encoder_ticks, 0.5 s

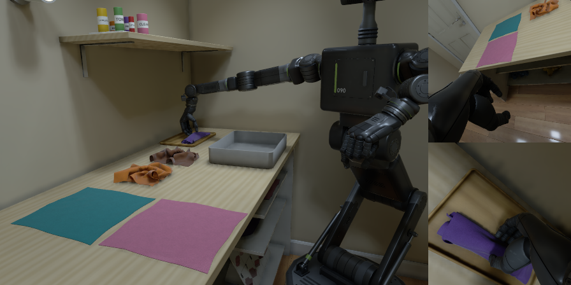R joints 56 72 -52 21 84 -72 3, 297 -775 846, -24 41 -88, 49 -74 -47, 36, tips 15 21 124, 21 72 125, 4 73 125, -13 72 121, -28 75 109. L joints 45 72 -46 124 67 -55 26, 425 240 943, 3 -13 -99, -90 42 -8, 19, tips 15 -23 124, 16 -70 125, 6 -43 74, -10 -40 66, -21 -39 59. Torso joints 295. Base. Camera 1149 658 1191, -55 -80 -24, -82 57 -2
2685,2868,1457,2286,3004,1225,2081,36,15,21,124,21,72,125,4,73,125,-13,72,121,-28,75,109,2557,2867,1526,3464,2806,1423,2346,19,15,-23,124,16,-70,125,6,-43,74,-10,-40,66,-21,-39,59,295,0,0,2048

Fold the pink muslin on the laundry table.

2675,2949,1473,2429,3015,1128,2144,37,15,21,124,21,72,125,4,73,126,-13,73,121,-27,74,109,2557,2867,1526,3464,2806,1423,2346,19,15,-23,124,16,-71,125,6,-44,74,-10,-41,66,-21,-39,59,295,0,0,2048
